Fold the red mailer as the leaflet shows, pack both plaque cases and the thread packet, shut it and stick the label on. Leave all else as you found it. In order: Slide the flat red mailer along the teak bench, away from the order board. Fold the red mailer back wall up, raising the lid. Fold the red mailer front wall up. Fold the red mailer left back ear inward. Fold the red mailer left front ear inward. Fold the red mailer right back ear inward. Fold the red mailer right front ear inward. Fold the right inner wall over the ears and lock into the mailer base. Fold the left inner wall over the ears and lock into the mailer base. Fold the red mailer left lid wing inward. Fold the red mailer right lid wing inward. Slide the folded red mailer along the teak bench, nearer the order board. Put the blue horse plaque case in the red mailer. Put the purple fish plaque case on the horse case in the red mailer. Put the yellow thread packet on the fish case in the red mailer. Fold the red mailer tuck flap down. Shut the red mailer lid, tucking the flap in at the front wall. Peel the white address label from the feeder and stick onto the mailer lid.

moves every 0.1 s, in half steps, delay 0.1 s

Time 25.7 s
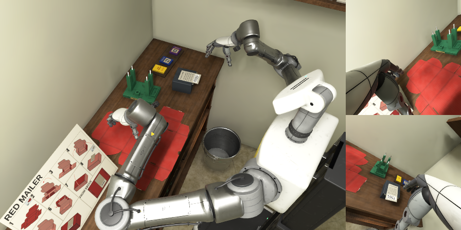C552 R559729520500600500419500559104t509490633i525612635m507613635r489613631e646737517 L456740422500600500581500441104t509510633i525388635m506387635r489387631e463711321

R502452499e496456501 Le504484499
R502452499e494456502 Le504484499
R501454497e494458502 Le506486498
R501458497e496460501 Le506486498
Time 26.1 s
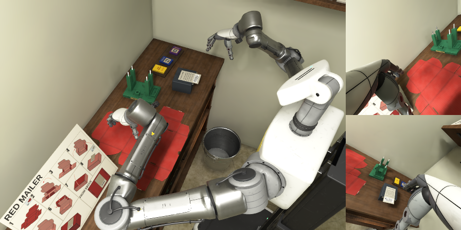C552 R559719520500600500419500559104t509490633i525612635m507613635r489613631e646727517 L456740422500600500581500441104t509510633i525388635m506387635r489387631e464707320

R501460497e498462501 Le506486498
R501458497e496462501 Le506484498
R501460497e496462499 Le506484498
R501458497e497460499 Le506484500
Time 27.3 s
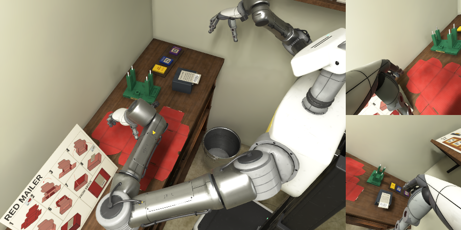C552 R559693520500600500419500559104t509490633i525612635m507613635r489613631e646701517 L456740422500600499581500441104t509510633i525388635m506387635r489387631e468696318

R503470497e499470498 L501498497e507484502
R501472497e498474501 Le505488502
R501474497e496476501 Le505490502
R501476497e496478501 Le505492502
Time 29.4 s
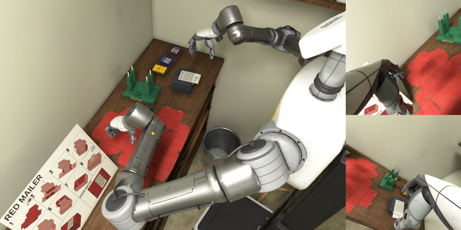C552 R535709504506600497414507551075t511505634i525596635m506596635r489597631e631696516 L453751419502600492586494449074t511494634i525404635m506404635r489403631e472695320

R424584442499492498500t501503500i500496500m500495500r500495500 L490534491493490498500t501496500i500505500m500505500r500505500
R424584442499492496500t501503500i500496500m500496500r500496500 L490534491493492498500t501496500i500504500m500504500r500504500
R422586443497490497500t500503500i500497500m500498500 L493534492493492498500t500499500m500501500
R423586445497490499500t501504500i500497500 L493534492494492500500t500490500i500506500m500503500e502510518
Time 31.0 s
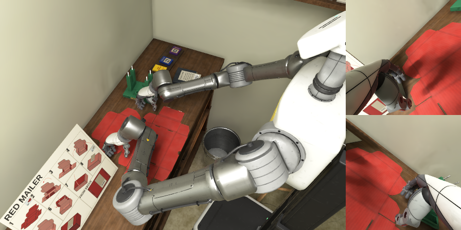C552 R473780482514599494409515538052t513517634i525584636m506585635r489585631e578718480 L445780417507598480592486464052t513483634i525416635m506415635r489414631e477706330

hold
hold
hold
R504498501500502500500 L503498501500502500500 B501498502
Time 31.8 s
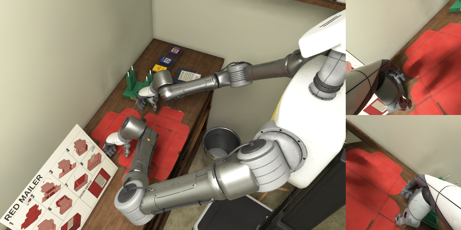C552 R473780482513599495408514538052t513517634i525584636m506585635r489585631e579719482 L445779416507598481592486464052t513483634i525416635m506415635r489414631e478706330

R520498503500506500500 L509498507500506500500 B506489514
R523496500500506500500 L511498507501508502500 B507488516
R527498503500506500500e516504509 L512498509501508502500 B507488517
R526500501500506500500 L512498509500506500500 B508487517
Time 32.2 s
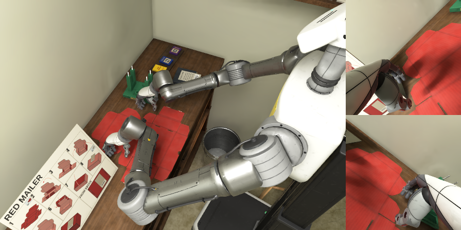C552 R473780482513599495409514538052t513517634i525584636m506585635r489585631e578721487 L445779416507598481592486464052t513483634i525416635m506415635r489414631e480706330

R526498501500508500500 L510496509500506500500 B508487518
R527498503500508500500 L510498511500506500500 B508487518
R526498501500506500500 L510498509500506500500 B508487517
R526498501500506500500 L511498507500508500500 B508487516
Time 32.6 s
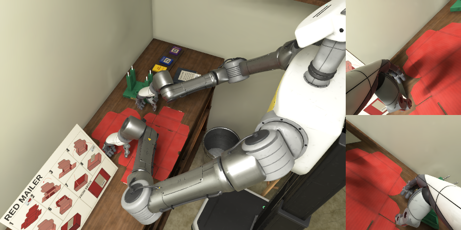C552 R473780482512599495409513538052t513517634i525584636m506585635r489585631e577723493 L445780416507598481592486464052t513483634i525416635m506415635r489414631e483706331

R524500502499506498500 L509498507500506500500e494494506 B507488515
R520498501499506498500 L508498506500504500500 B506490514
R517498500500504500500 L508498504500504500500 B505492512
R515498499500502500500 L507498502500504500500 B504493510
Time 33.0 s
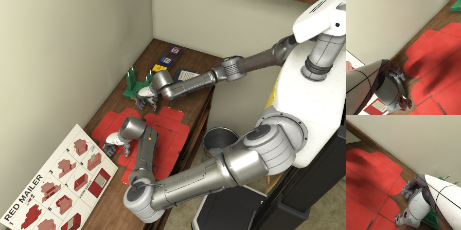C552 R473780482513599495409514538052t513517634i525584636m506585635r489585631e576725499 L445779416507598480592486464052t513483634i525416635m506415635r489414631e485705331

R513498500500502500500 L505498502500504500500 B503494507
R508498499500502500500 B502496505
hold
hold
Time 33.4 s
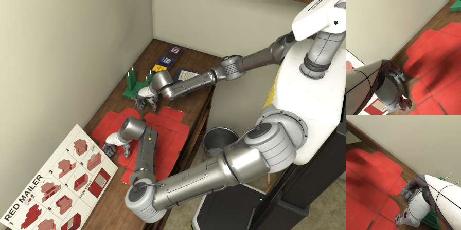C552 R473780482513599495408514538052t513517634i525584636m506585635r489585631e575726501 L445779416507598480592486464052t513483634i525416635m506415635r489414631e486705332

hold
R503530501 L503530501
R503558503 L506558504
R504556505 L506554504
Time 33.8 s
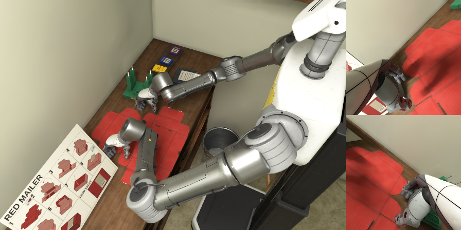C552 R473782482513599495408514538052t513517634i525584636m506585635r489585631e575727500 L445782416507598480592486464052t513483634i525416635m506415635r489414631e486707332

R503536503 L503534503
R504524501 L504526501
R504520501 L504520501
L504510499
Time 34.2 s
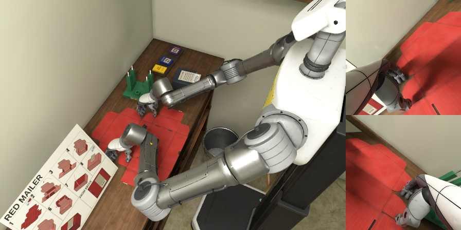C552 R473792483513599495408514538052t513517634i525584636m506585635r489585631e576729497 L445792417507598480592486464052t513483634i525416635m506415635r489414631e489711335

R504506499 L504506499
hold
hold
R518502496 L517502494
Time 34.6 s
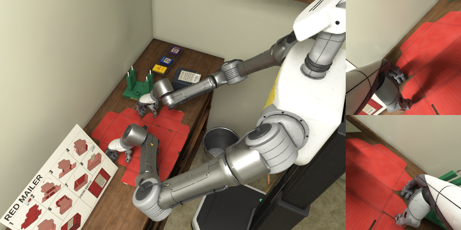C552 R473793482512599495408513538051t513517634i524584635m506584635r489585631e576729497 L445792417506598481592487464051t513483634i524416635m506415635r489414631e490712335

R534500488 L534500488i501498501e503500484
R551500482499502498500 L550500480499502498500e506502476
R560500477 L559502475e511506471
R563500475 L563502473i500503500
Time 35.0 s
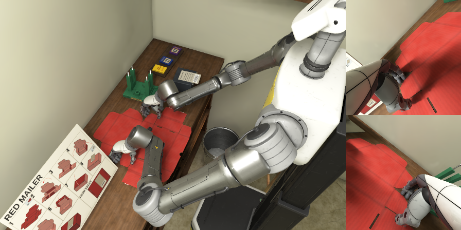C552 R478792480512599495409513538052t513517634i525586636m506584635r489585631e581731498 L451792415506598481592488464053t513483634i525413636m506415635r489414631e491712331

R562502476e541512507 L561502474
R552502479 L550502480i500503500
R541500485i501498500 L539502484i500503500
R534500488 L531502487
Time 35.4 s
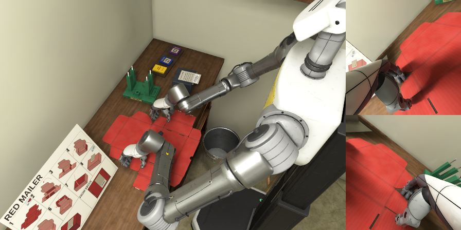C552 R491793475512599495409513539052t513517634i525585636m506584635r489585631e591735499 L464792410506598481592488463052t513483634i525415636m506415635r489414631e494714325

R526500489 L526502491
R514500493 L517502494
R506500498i499499499 L509502497
hold
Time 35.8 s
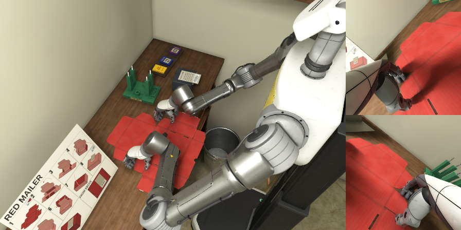C552 R496793473512599495409513539051t513517634i526584636m506584635r489585631e595736499 L467792408506598481592487463052t513483634i525416636m506415635r489414631e496715322

R503500501i499500500
hold
hold
R495470504t499497500i500505500m500504500r500503500 L522474509502502499500
R486442507499500498500t499493500i500509500m500507500r500507500 L543450521504502501500i500501499e494494500
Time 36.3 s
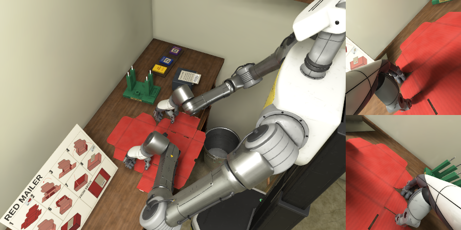C552 R496792473513599495409514539051t513517634i525584635m506584635r489586631e595736499 L468792408506598481592487463052t513483634i525416636m506415635r489414631e496716322

R470436511495502493500t499494500 L568458529510502503500e506510504
R456448514492502488500i500504500m500504500 L591484534512502504500i500499500e525532510
R443458518488502483500 L602498536512502504500e538544516
R435466521487502481500i500499500 L604502537512502504500e543546519
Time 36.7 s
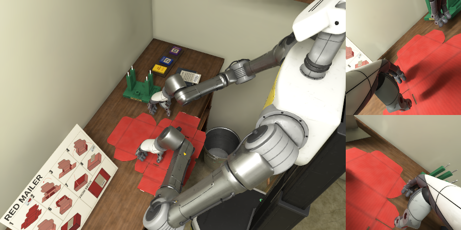C552 R488780476519598490410521539065t512511634i525592635m506591635r489592631e587732501 L484785415503599489592493461052t513483634i525416635m506415635r489414631e499718322

R433470520487502481500 L604504537514502504500e543546521
R435474521486502479500 L599506535514502504500e544544523
R435488521486502479500 L575518526510502505500e538536518
R439502520490504482500 L546532516507500502500e530524513
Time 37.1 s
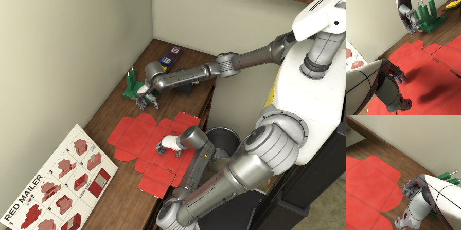C552 R474775480534592479416540537065t512510634i525591635m506592635r489592631e568722500 L505786423500600499591500460052t513483634i525416635m506415635r489414631e508728326

R462520512494502489500 L521536505e517514507
R484534503 L508530499501500502500
R498534501 L506516498505500513500
R504526501 L509504497510500522500
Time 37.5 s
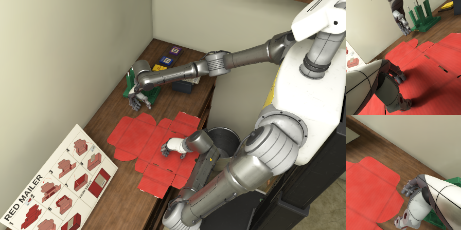C552 R466780482541588475420548535065t512510634i525591635m506592635r489592631e555715495 L508793424497600501591503460052t513484634i525416635m506415635r489414631e513732328

R504522501 L511502496511500526500i500499500
R503520501 L511502496511500526500
L506504498508500516500m500501500
R502502499
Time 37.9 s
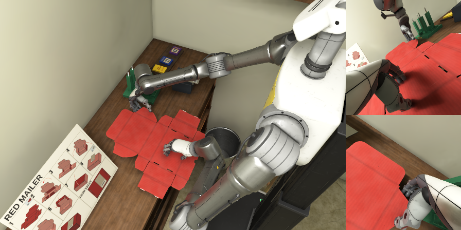C552 R467785482540588475419547536065t512510634i525591635m506592635r489592631e555716493 L509793424480598509589522460052t513483634i525415635m506415635r489414631e518735326

L500504500501500502500t500500501
hold
hold
hold
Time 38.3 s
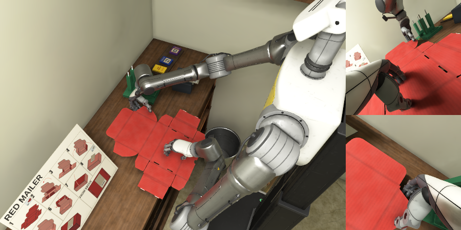C552 R467785482540588475419547536065t512510634i525591635m506592635r489592631e555716493 L509792424479597510589523460052t513483634i525415635m506415635r489414631e519735325

hold
R503496501
Lm501501500
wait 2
R511508496 Lm500500501
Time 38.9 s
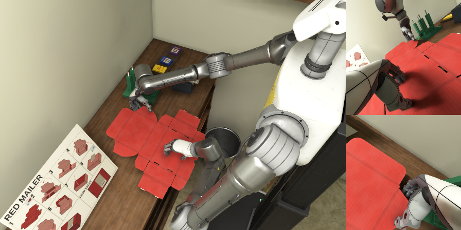C552 R467785482540588475419547536065t512510634i525591635m506592635r489592631e555716493 L509792424479597510589523460051t513483634i525415635m507416635r489414631e518735325

R520516491
R526512489 Lt500500499
R528498488
R526464491
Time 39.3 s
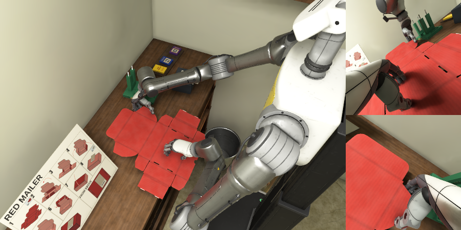C552 R471787480540588475419547536065t512510634i525591635m506592635r489592631e559719493 L509792424479597510589523460051t513483634i525415635m507416636r489414631e518735325

R523434492501500502500 L500504500500500500500
R526422491503500508500e527500535 L498506501497500492500
R537424485504500511500e538506535 L496508501495500485500t500500501
R546428479505500515500 L496510501491500482500
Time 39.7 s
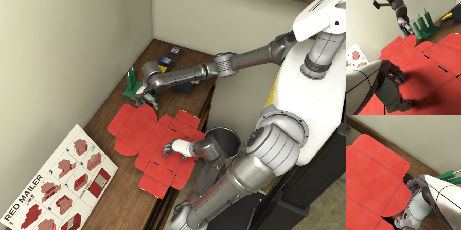C552 R476774478536591477417542537065t512510634i525592635m506592635r489592631e565721499 L509793424483598508590519460052t513483633i525415635m507416635r489414631e518735325

R553434477506500517500 L496512501491500482500m500499500e481490511
R559440475506500517500 L496514501491500480500
R564448471507500514500 L496514501491500480500m500498501
R568456470507498514500
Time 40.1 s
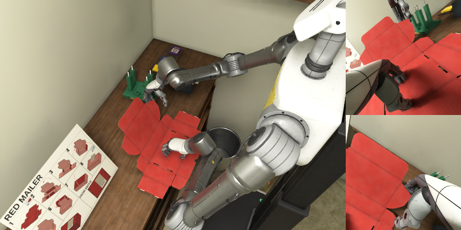C552 R487760473523596482413528539066t512510634i525593635m506592635r489592631e577725504 L508793424495600503591505459052t513484634i525416635m507416635r489414631e514733327

R571464468507498514500
R577474466504500511500
R579482466503500508500i501497501e551518501
R579492466501498504500m500499500e549516500 Li500499501m500497502
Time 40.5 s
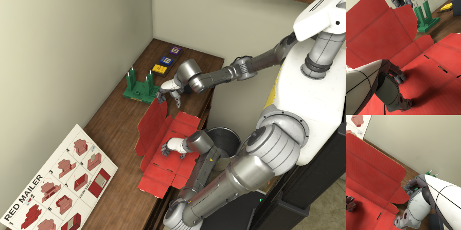C552 R503754467512598486410517541066t512510634i525593635m506592635r489592631e590730505 L508793424498600501591502459051t513484634i525416635m506416635r489414631e513732327

R564500471501498502500e541516496 Lt500499500
R505502496i500497500
R441504525498500494500 Lm500496501
R410512539496500489500i500498499 L500514500499498498500
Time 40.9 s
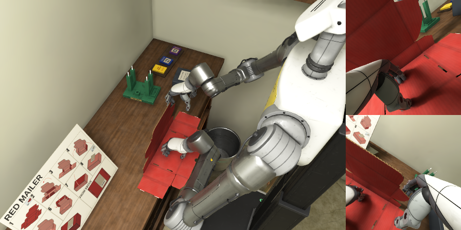C552 R509753464511599487410515540065t512510634i525591636m506592635r489592631e597733505 L509793424498600501591502459051t513483634i525415636m507416636r489414631e513732327

R408520539495500485500
R412530538492500484500i499499499 Lt500499500
R416540538491500482500e429466498
R420542537491500482500 Li500498500
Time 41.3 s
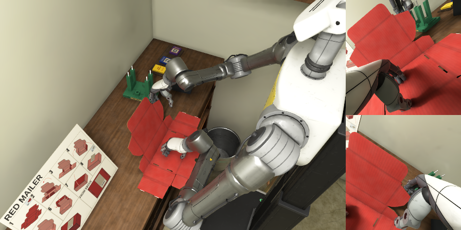C552 R490759472523596482412528539064t512510634i525590635m506591635r489592631e582727505 L508793424499600501591501459052t513484634i525416636m506416635r489414631e513732328

R418536538492500484500
R414514539494502489500i500501501
R418492538498502494500
R449486524499500498500i500501500 Li501499499
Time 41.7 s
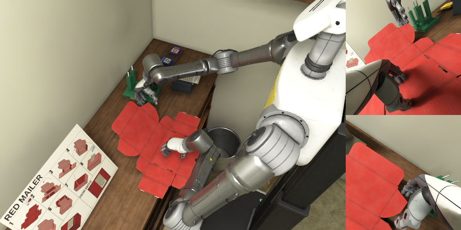C552 R475765479534591477416540537064t512510634i524590635m506591635r489592631e565719502 L508793424499600501591501459052t513483634i525416636m506415635r489414631e513732328

R482492509 Lt500498500
hold
Li499500500m500496501
Ri500501500 L504512499500500500500
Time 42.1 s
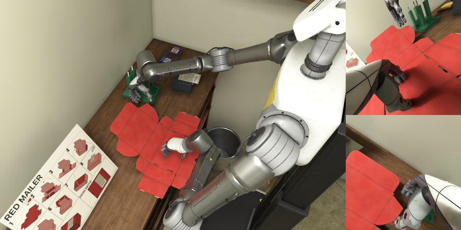C552 R468764482535591477417542537065t512510634i525591635m506591635r489592631e559714501 L508793424499600501591501459052t513483634i526415635m506415635r489414631e513732328

Rt501508501i501511499m500505501r500501500
Rt507540499i502531494m500519502r499511500
Rt512567488i503549481m499546495r497534495
Rt516582467i503545477m498561480r494552482
